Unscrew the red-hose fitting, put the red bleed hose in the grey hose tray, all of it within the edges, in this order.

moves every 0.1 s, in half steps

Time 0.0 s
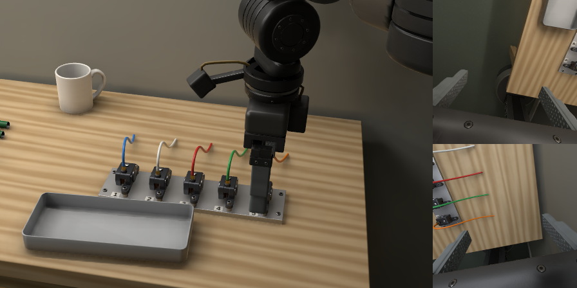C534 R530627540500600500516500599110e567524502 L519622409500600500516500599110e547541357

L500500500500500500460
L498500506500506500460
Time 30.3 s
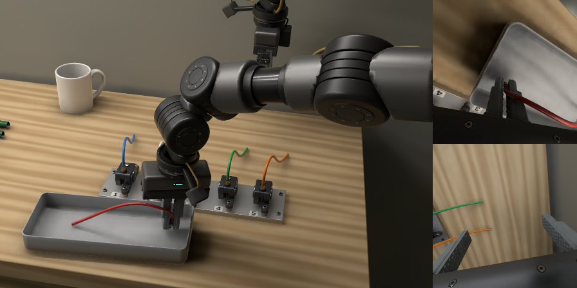C534 R530655540500600500516500599110e567551502 L486686459491599505402492479007e550596430

hold
hold
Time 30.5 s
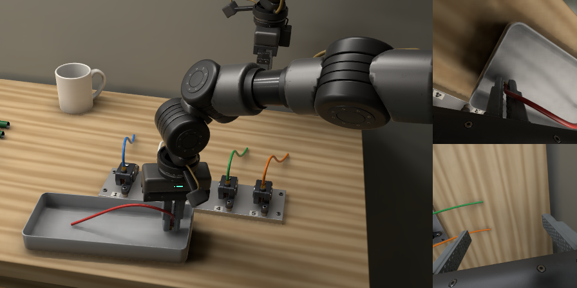C534 R530655540500600500516500599110e567551502 L486687459491599505402492479007e550597430

hold
L500498500500500500511
hold
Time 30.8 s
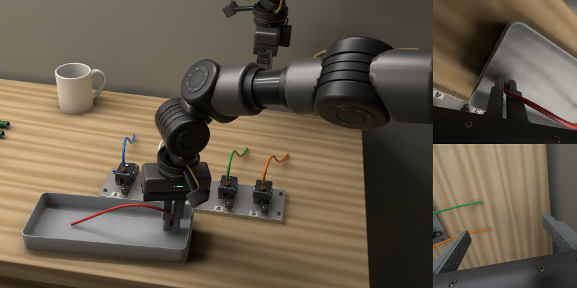C534 R530655540500600500516500599110e567551502 L486687459491599505402492479007e550597430

hold
hold
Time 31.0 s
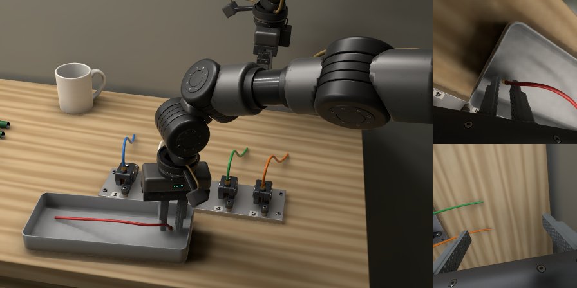C534 R530655540500600500516500599110e567551502 L486686459491599505402492479018e550597430

hold
L500496500
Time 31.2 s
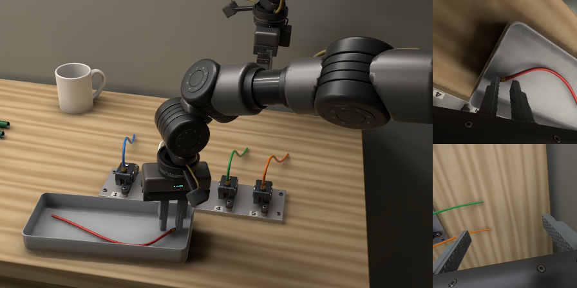C534 R530655540500600500516500599110e567551502 L486686459491599505402492479018e550597430

L500486500
L500474500
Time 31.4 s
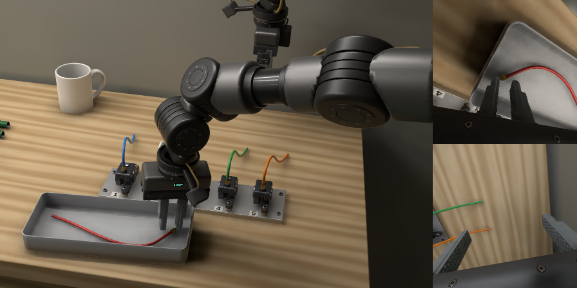C534 R530655540500600500516500599110e567551502 L486685459491599505402492479018e550595430

L502458498
L500436498
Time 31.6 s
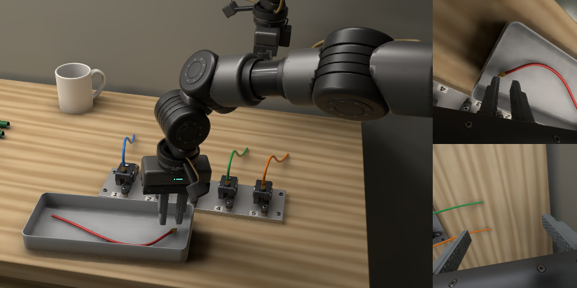C534 R530655540500600500516500599110e567551502 L486682459491599505402492479018e548591428

L500418500
L502406500
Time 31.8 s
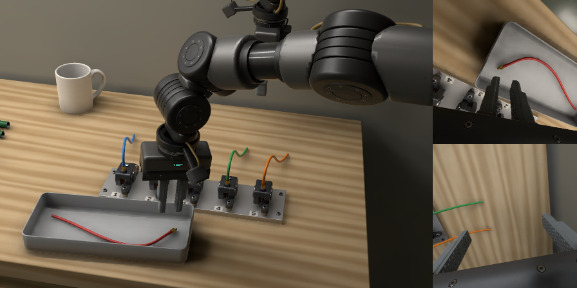C534 R530655540500600500516500599110e567551502 L486673459491599505402492479018e546584426

L502406500500500500540
L502414500500500500540
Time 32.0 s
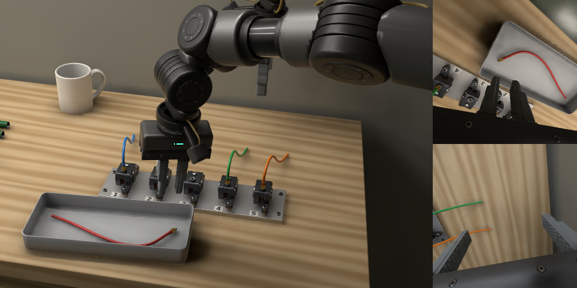C534 R530655540500600500516500599110e567551502 L486663459490599505403492479023e545575423

L502434500500500498540
L500452500500500498540
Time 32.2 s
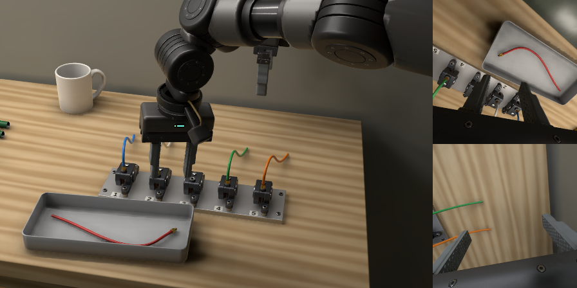C534 R531655540500600500516500599110e567551502 L486656459491599506403492479052e545570422

L500476500
L500490500
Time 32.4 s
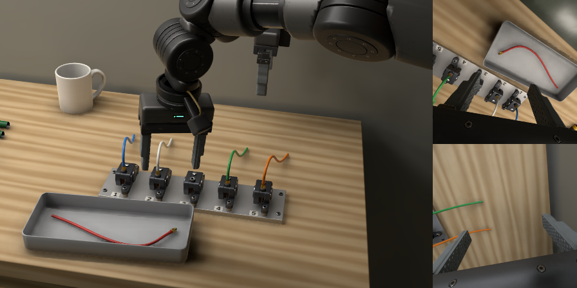C534 R531655540500600500516500599110e567551502 L486653459491599506402492479073e546568422

hold
hold
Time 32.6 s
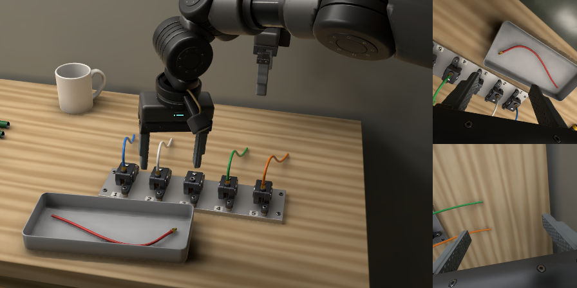C534 R530655540500600500516500599110e567551502 L486653459491599506402493479077e546568422

hold
hold
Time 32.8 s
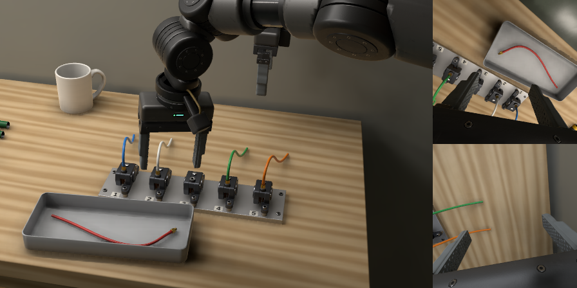C534 R530655540500600500516500599110e567551502 L486653459491599506402493479077e546568423

hold
hold
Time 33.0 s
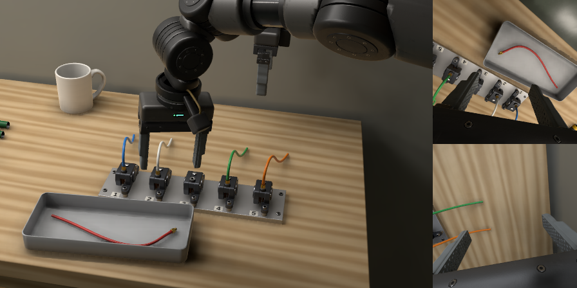C534 R530655540500600500516500599110e567551502 L486653459491599506402493479077e546568423

hold
hold
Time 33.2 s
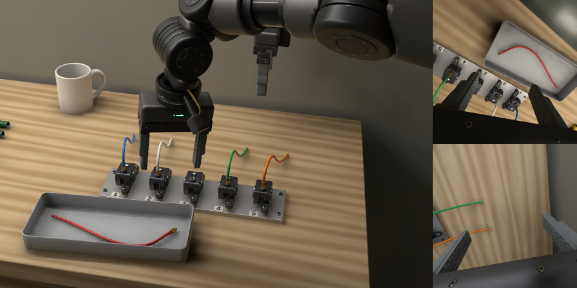C534 R530655540500600500516500599110e567551502 L486653459491599506402493479077e546568423

done
